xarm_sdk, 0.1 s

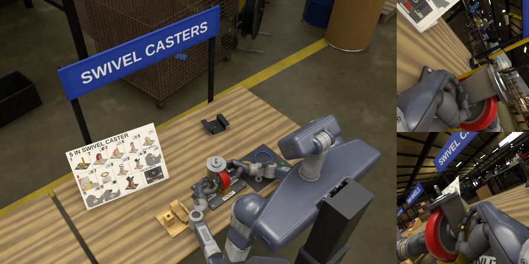R 453 -25 73, 8 97 -21, 94 0 35, 6, tips 17 31 107, 19 61 108, 7 44 65, -10 41 57, -21 41 52. L 449 31 76, 0 -100 0, -96 0 27, 7, tips 18 -31 107, 19 -61 108, 6 -45 63, -10 -43 56, -22 -42 51. Base. Camera -301 733 1472, 54 -44 -72, -63 -77 -1
right.set_servo_cartesian([452.5, -24.9, 72.7, 120.3, -65.8, 147.1])
right.set_gripper_position(56)
right.move_thumb(16.5, 31.3, 106.6)
right.move_index(18.8, 61.3, 108.0)
right.move_middle(6.6, 43.9, 65.1)
right.move_ring(-9.8, 40.9, 57.4)
right.move_little(-21.5, 41.0, 52.1)
left.set_servo_cartesian([449.2, 31.4, 75.9, 90.0, -74.1, -0.2])
left.set_gripper_position(58)
left.move_thumb(17.7, -31.2, 106.7)
left.move_index(18.7, -60.9, 108.1)
left.move_middle(6.3, -44.7, 63.0)
left.move_ring(-10.2, -42.6, 55.9)
left.move_little(-21.9, -41.8, 50.6)
base.move(0.0, 0.0, 0.0)

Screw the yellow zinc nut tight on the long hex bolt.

right.set_servo_cartesian([451.8, -23.8, 73.3, 120.3, -65.8, 147.3])
right.set_gripper_position(0)
right.move_thumb(16.7, 34.8, 105.1)
right.move_index(19.5, 57.8, 106.5)
right.move_middle(6.6, 43.9, 66.3)
right.move_ring(-9.9, 40.6, 57.6)
right.move_little(-21.1, 41.1, 52.0)
left.set_servo_cartesian([449.0, 30.9, 75.9, 90.0, -74.2, -0.3])
left.set_gripper_position(0)
left.move_thumb(18.1, -36.4, 104.4)
left.move_index(19.1, -53.7, 104.3)
left.move_middle(6.3, -44.8, 63.1)
left.move_ring(-10.6, -42.2, 56.5)
left.move_little(-21.5, -41.9, 50.5)
base.move(0.0, -0.1, 0.0)
